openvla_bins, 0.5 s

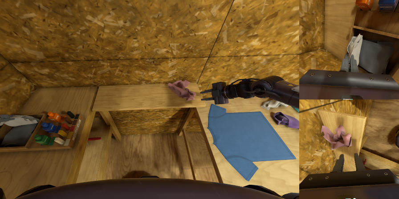R 313 -20 683, -51 12 85, 9 99 -8, 30. L -688 90 578, -11 5 99, 15 99 -3, 3. Base. Head 0 52. Camera 1636, 0 -62 -79

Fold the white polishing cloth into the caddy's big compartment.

128 128 128 128 128 128 68 128 164 143 135 131 134 0 128 128 128 128 128
